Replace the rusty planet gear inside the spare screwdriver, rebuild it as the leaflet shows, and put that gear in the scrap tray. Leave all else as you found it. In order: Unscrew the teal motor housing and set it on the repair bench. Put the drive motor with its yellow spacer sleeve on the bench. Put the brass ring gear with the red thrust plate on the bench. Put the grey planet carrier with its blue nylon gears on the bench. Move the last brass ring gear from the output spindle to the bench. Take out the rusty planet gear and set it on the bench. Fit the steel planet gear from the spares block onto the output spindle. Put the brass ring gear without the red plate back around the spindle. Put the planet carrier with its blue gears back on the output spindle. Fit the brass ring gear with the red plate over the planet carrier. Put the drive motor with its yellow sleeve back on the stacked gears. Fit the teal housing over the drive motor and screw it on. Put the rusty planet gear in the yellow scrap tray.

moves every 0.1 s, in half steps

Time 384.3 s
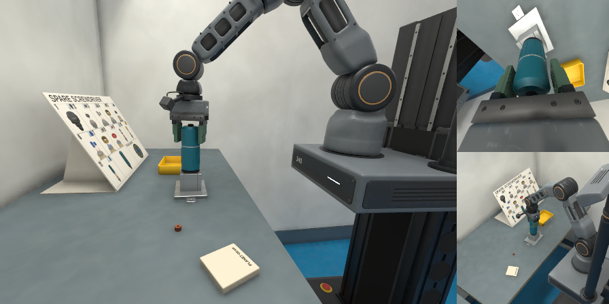C513 R475527394500600500400500507059e541424392

R500500500499386502500
R500500500497384500500
R502498501498384499460
R500500500500384500460
R500500500499390502460
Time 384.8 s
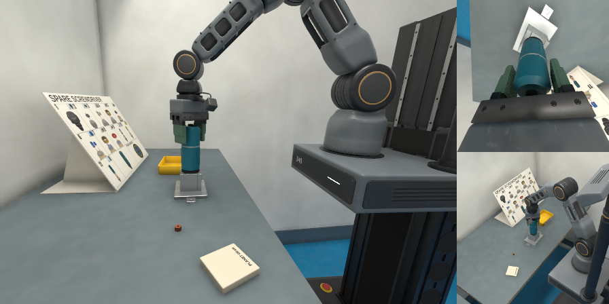C513 R475527394500600500444500417054e541424392

R500500500500422500460
R500500500500466500490
R500500500500494500490
R500500500500504500490
R500500500500538500500
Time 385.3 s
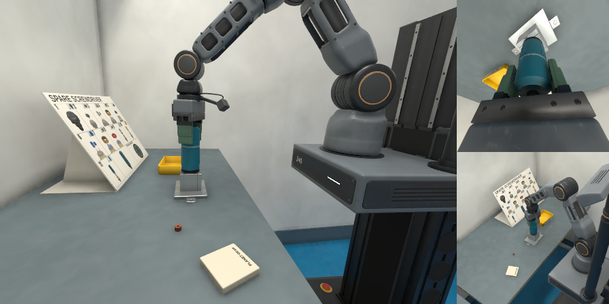C513 R475527394500600500475500403051e541424392

R500500500501582498500
R499500502501608498500
R499500502501614498500
R500500500502616501500
R500500500503614500500
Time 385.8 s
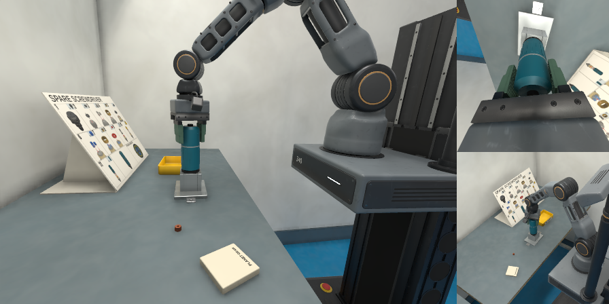C513 R475527394500600500408500460051e541424392

R500500500503614500500
R499500502501616498500
R499500502500614500500
R500500500502616501500
R498500499503614500500
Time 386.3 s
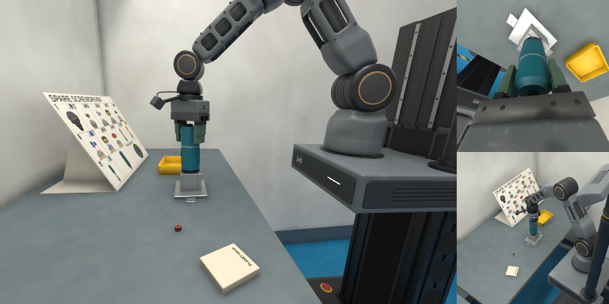C513 R475527394500600499413500550051e541424392

R498500499501616498500
R499500502500618500500
R500500500502616501500
R500500500502616501500
R497500500502616501500
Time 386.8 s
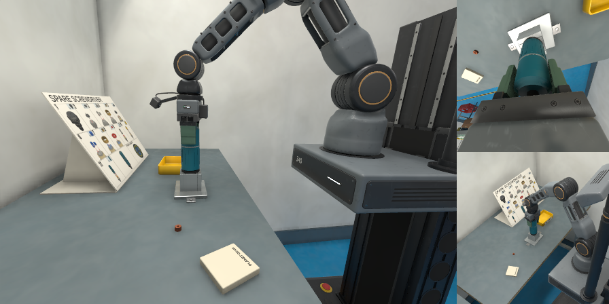C513 R475527394500600500499500600051e541424392

R499500502500616500500
R499500502500614500500
R499500502502616501500
R500500500502616501500
R498500499502616501500
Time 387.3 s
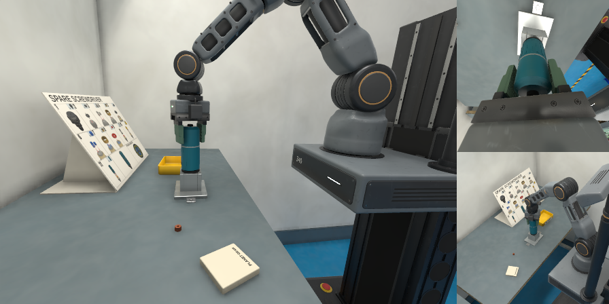C513 R475527394500600500591500542051e541424392

R498500499502616501500
R497500500502614501500
R499500502500616500500
R499500502500616500500
R500500500502616501500
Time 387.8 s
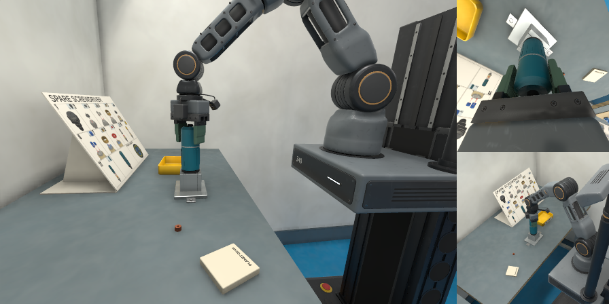C513 R475527394500600500582499442051e540424392

R500500500502616501500
R500500500502612501500
R499500502500578500500
R499500502500534500500
hold
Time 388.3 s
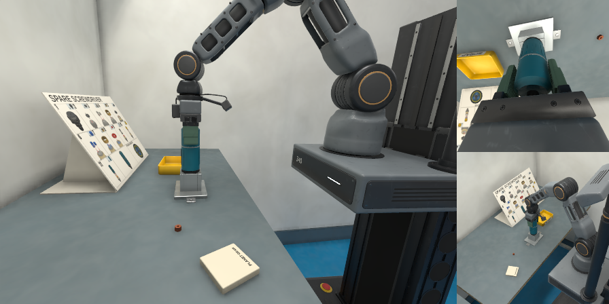C513 R475527394500600500519500402051e541424392

hold
R498500499500500500510
R498500499500500500507
hold
hold
hold
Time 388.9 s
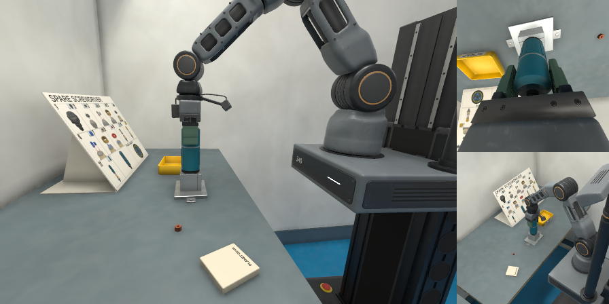C513 R475527394500600500518500402058e540424392

hold
R502500501500496500500
R502500501500464500500
R500500500500424500500
R500500500500400500500
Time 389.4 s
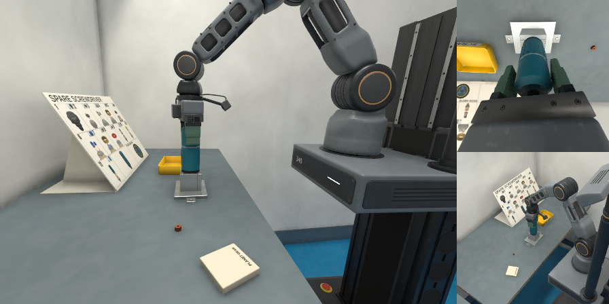C513 R475527394500600500544500410058e541424392

R500500500500394500500
R500500500498392499500
R500500500498390499500
R500500500497392500500
R500500500499392502500
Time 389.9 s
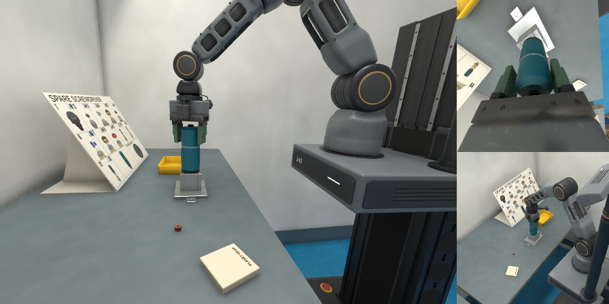C513 R475528394500600500599500486058e540424392

R500500500500392500500
R500500500500390500500
R500500500498392499500
R500500500498392499500
R500500500498392499500
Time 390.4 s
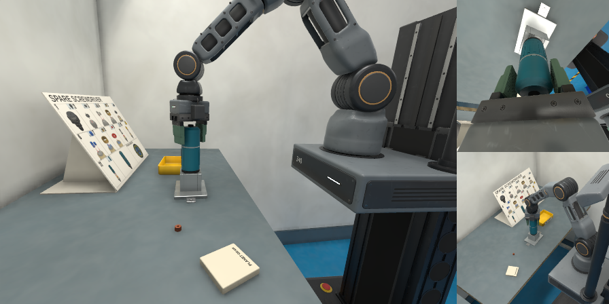C513 R475528394500600500574500568058e540424392

R500500500499392502500
R500498500499392502500
R500498500500392500500
R500500500498392499500
R500502500498392499500
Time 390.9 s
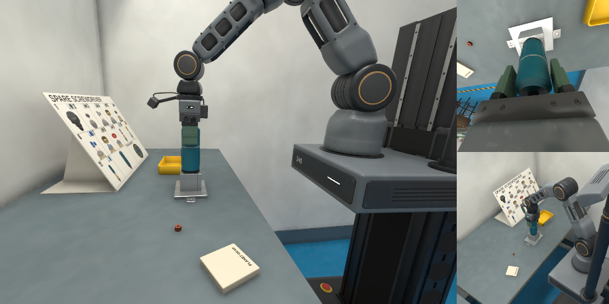C513 R475527394500600500475500597058e541424392

R499500502500392500500
R500500500500392500500
R500500500500392500500
R500500500498392499500
R500500500498390499500
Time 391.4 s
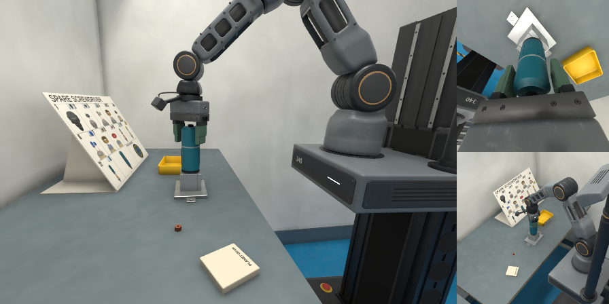C513 R475528394500600500406500533058e540424392

R500500500499392502500
R500500500499390502500
R502498501500392500493
R500500500498394499500
R500500500498394499500
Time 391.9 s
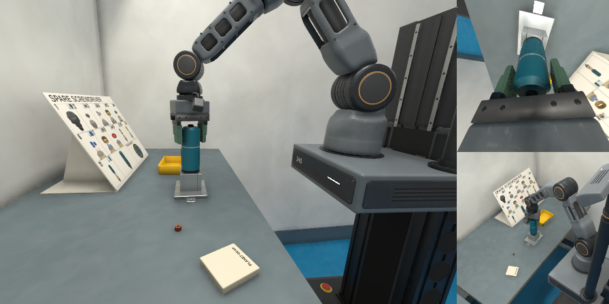C513 R475527394500600500420500440058e540424392

R500500500500428500500
R500500500500468500493
R500500500500494500493
hold
R500500500500500500493
R500500500500502500500
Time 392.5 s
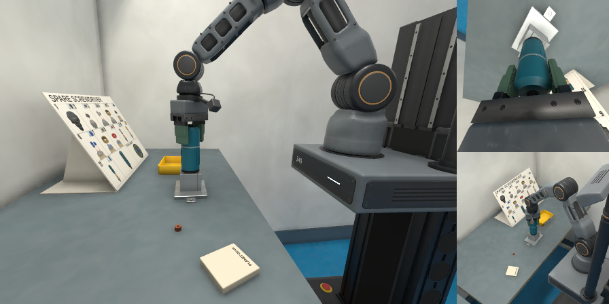C513 R475527394500600500444500417052e541424392

R500500500500536500500
R500500500500578500500
R500500500500602500500
R498500499500608500500
R498500499501608498500
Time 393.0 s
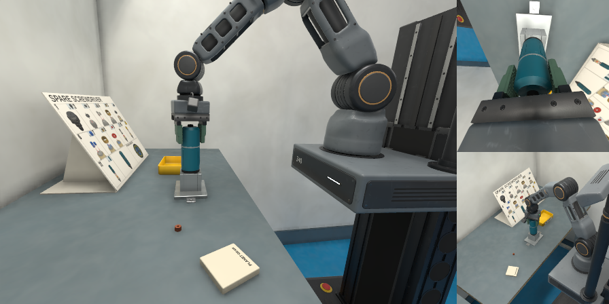C513 R475528394500600500405500469052e541424392

R498500499501608498500
R500500500502608501500
R500500500502608501500
R499500502500608500500
R497500500500610500500
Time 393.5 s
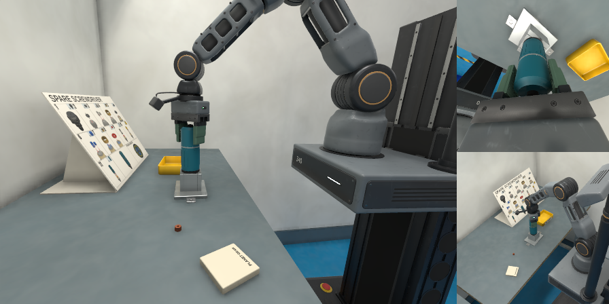C513 R475528394500600500421500561052e541424392

R499500502502610501500
R498500499503608500500
R497500500500606500500
R499500502500608500500
R500500500502610501500
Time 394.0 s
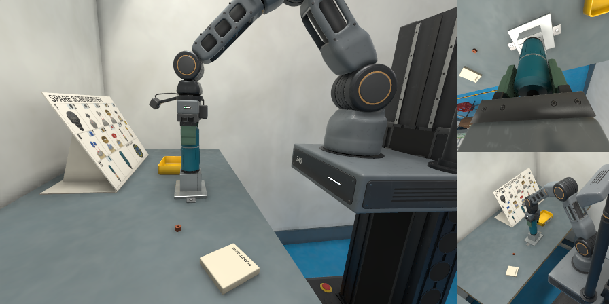C513 R475528394500600500507500600052e540424392

R500500500502610501500
R500500500502608501500
R499500502500610500500
R497500500501608498500
R499500502500606500500
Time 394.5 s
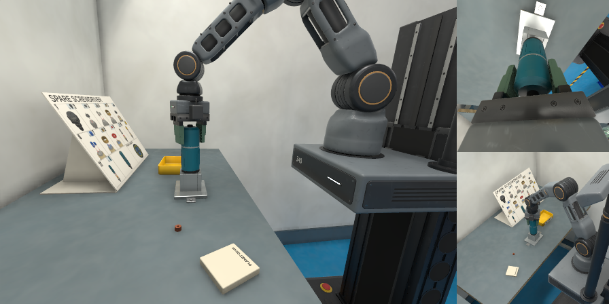C513 R475528394500600500587500549052e540424392

R500500500502608501500
R500500500502608501500
R500500500503610500500
R500500500500610500500
R500500500500606500500
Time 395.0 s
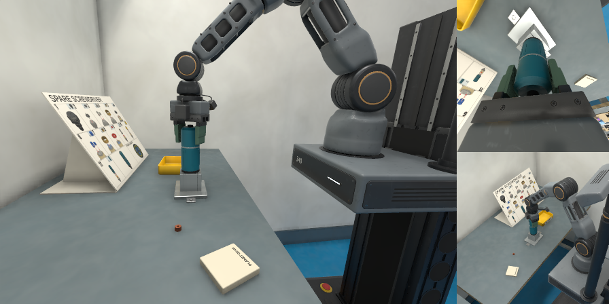C513 R475528394500600500589500455052e540424392

R500500500500608500500
R500500500503608500500
R500500500502606501500
R499500502500572500500
R499500502500534500500
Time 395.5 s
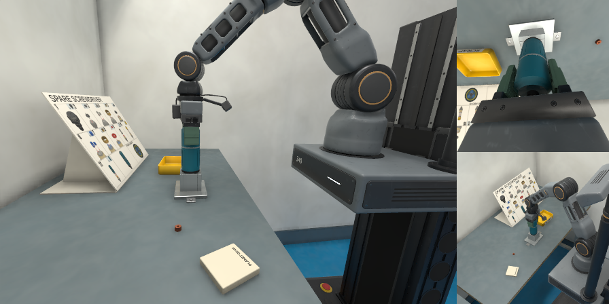C513 R475528394500600500525500403052e540424392

hold
hold
R497500500500502500516
hold
hold
R500500500
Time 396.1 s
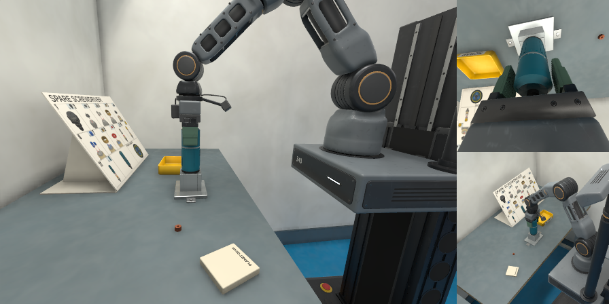C513 R475528394500600500519500402067e540424392

R503500500500502500500
hold
hold
hold
R500492500
R500482500
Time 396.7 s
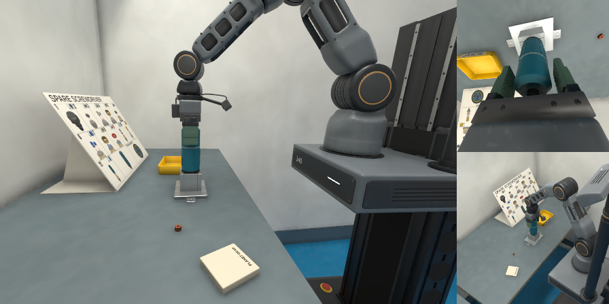C513 R475527394500600500518500402068e541424392

R500466500
R500452500
R500442500
R500440497500498500493
R500448482500486500500
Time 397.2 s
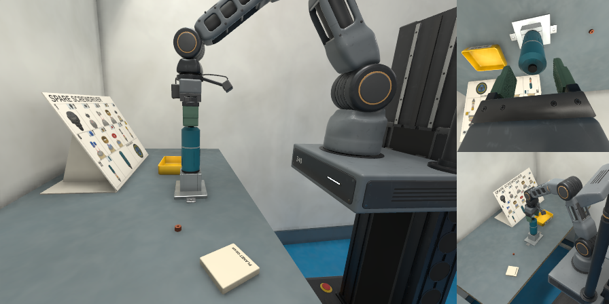C513 R475513394500600500520500402068e547420392

R502460460500474500500
R502484440501464498500
R503504430500462500493
R504522426498462499500
R503530427498462499493
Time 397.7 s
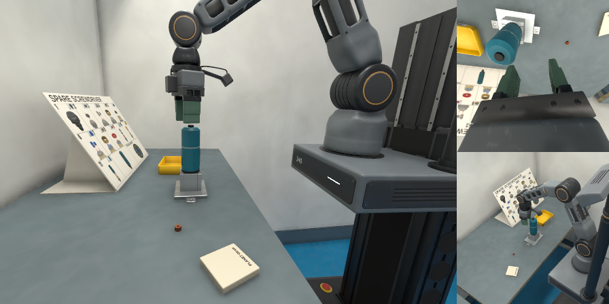C513 R476513377500600500550500413049e548419387

R503538430500462500500
R503544433500462500493
R504546439498462499500
R502552440497460500492
R501556444499462502500
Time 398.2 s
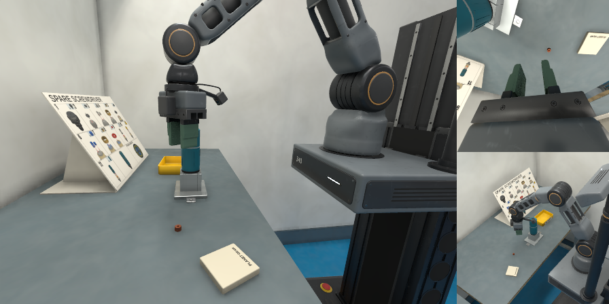C513 R477523362500600500575500434032e543423379

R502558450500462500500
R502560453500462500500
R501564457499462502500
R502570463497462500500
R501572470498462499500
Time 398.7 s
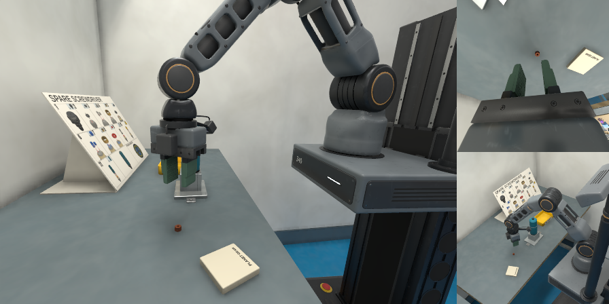C513 R477542349500600500594500466032e535432371

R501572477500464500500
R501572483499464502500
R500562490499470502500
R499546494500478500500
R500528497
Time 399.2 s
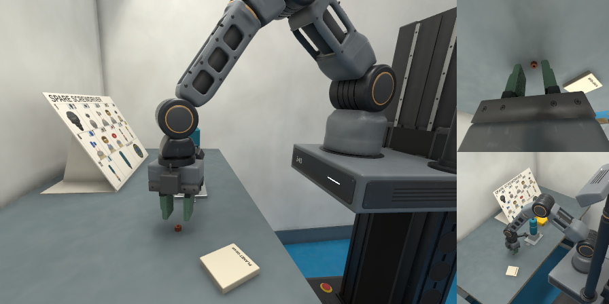C513 R478558345500600501600500492032e528442366

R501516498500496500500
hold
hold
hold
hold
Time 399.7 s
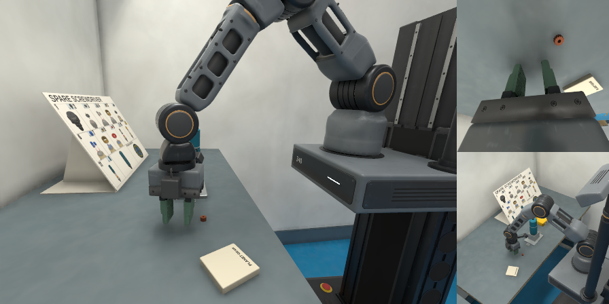C513 R478559345500600500600500493032e527443366

hold
hold
hold
R503490505500492500500
R510480510500482500500
R520478519500472500500
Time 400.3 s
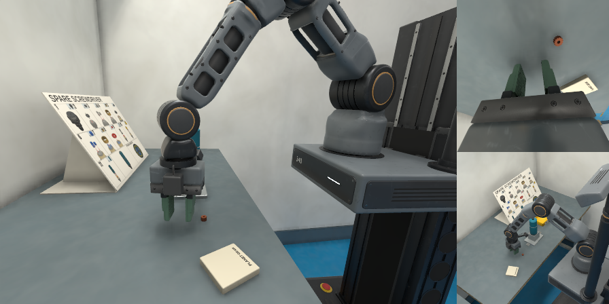C513 R478557346500600500600500497032e528441367

R530484527498466499500
R536494535498464499500
R538502536500464500500
R530514530500468500500
R522520521500474500500
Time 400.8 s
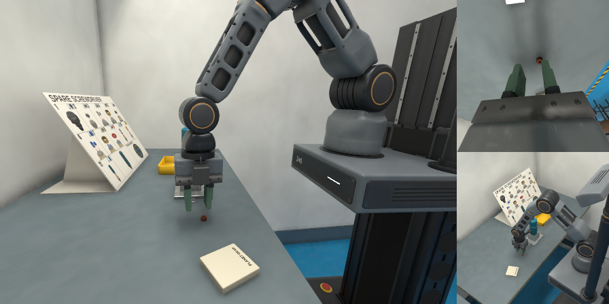C513 R487556354500600500596500529032e531436371

R513518513500486500500
R506512505
hold
hold
hold
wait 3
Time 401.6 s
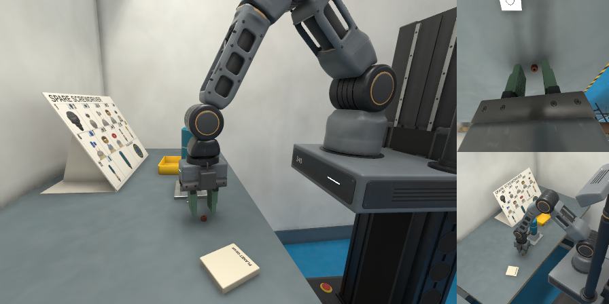C513 R489559356500600500594500535032e531437371

hold
R501508498500500500497
R501516498500500500497
R501520498
R501518498500500500497
R503514500500500500497
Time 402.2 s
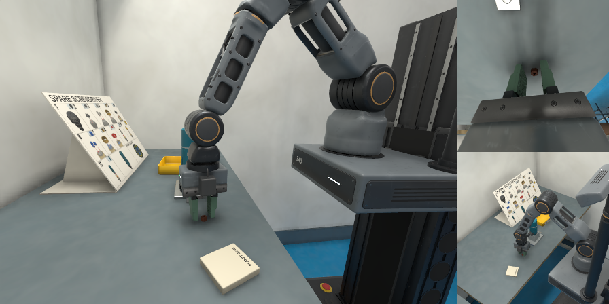C513 R489562356500600500594500535028e529439370

R502510501
R500504500500500500497
hold
hold
R500500500500500500497
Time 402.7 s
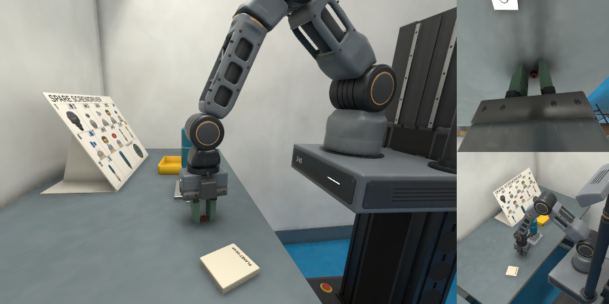C513 R489564355500600500594500535023e528440370

hold
R500500500500500500497
hold
R500500500500500500497
hold
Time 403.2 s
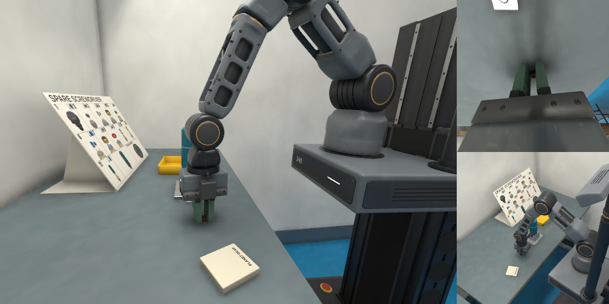C513 R489564355500600500594500535014e528440370

R500500500500500500497
hold
R500500500500500500497
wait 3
R500492500
R499480502
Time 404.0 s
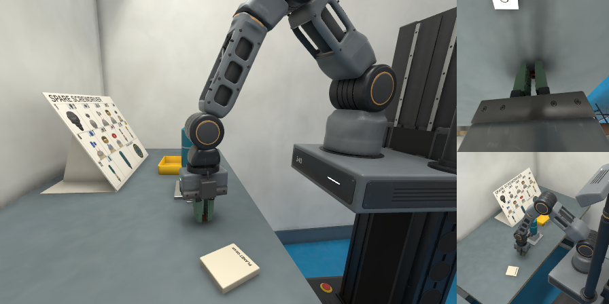C513 R489563355500600500594500535012e528440370

R500456503500494500500
R499434504500490500500
R495412509500486500500
R493400515498484499500
R491398524498482499500
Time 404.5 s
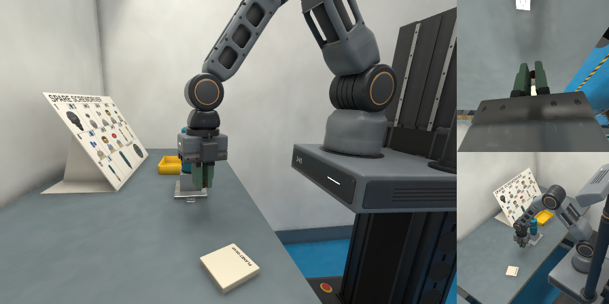C513 R488542358500600499589501545012e538428374

R486400533501482498500
R482406544501482498500
R476412555500482500500
R471420567500482500500
R468432574500482500500
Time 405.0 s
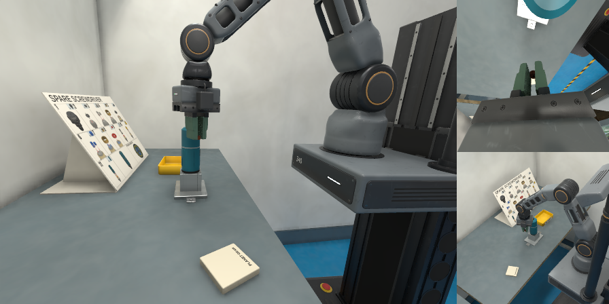C513 R482519372500600500580501560012e549419383

R464446582501484498500
R461458592501482498500
R460474596500482500500
R459484598500482500500
R459496598500484500500
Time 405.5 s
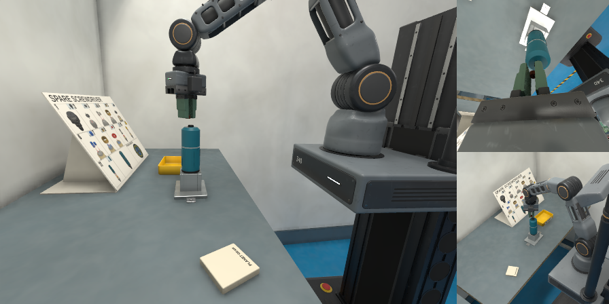C513 R472510396500600500570500572012e547420392

R459508598500482500500
R459520598500482500500
R460528596502482501500
R459538591502484501500
R462548588502484501500
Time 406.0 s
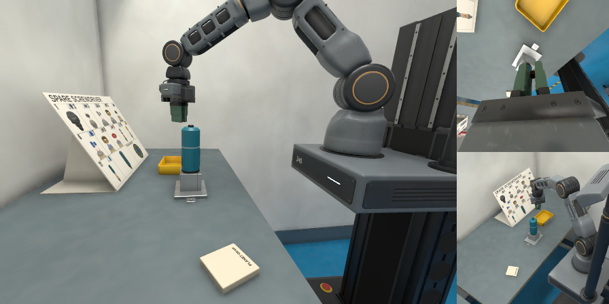C513 R461517421500600500558500582012e536429402

R463558583500482500500
R465566580500482500500
R469574570502482501500
R473582561502482501500
R479590548502484501500
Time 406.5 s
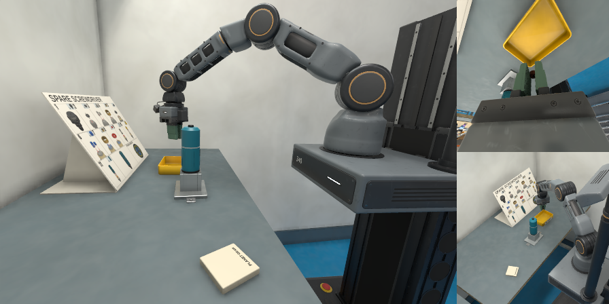C513 R453533439501600500545500590012e525446414

R485588534500486503500
R490572518500488503500
R495550506500492500500
R497530500
R500516500
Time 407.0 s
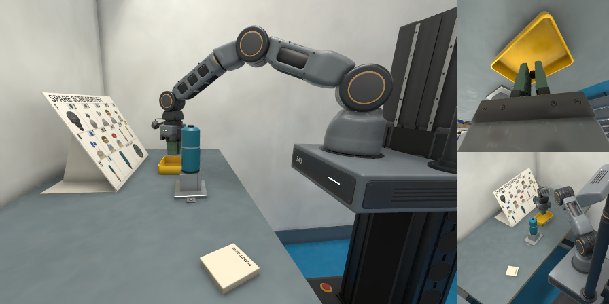C513 R451550444500600500536500593012e520458417

R501506498
R501502498
hold
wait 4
R500510500
R500522500
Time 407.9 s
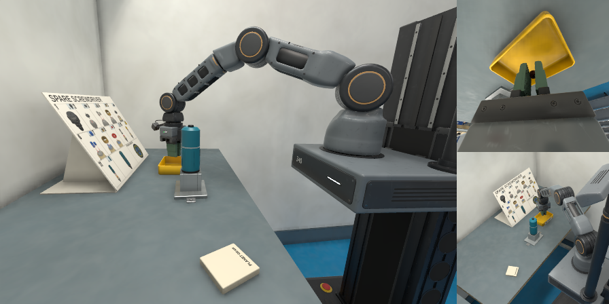C513 R451552444500600500537500593012e519459417

R500538500
R500548500
R500546500
R500534500
R500520500
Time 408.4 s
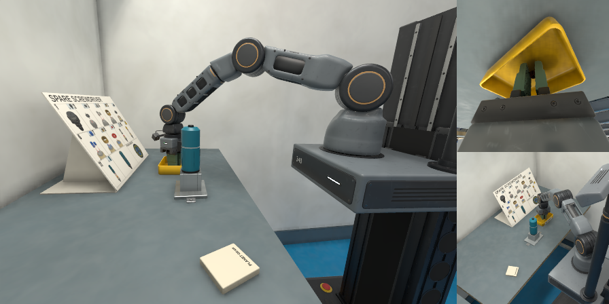C513 R451562444500600500537500593012e517466418

R500512500
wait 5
R500500500500500500514
hold
hold
hold
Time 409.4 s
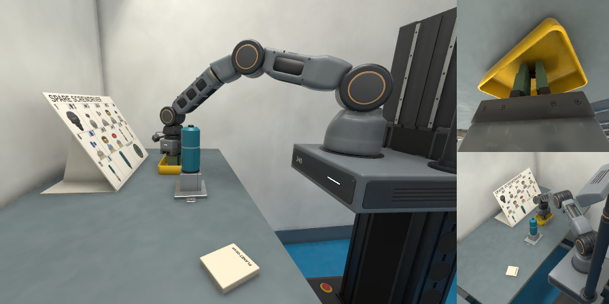C513 R451563444500600500537500593018e517467418

hold
hold
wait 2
R500488500
R500470500
R501442498
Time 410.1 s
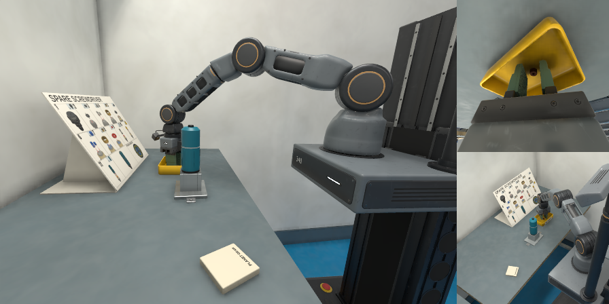C513 R451560444500600500537500593026e518465418

R507420498500500500535
R512404494
R522406492
R523426491
R520448491
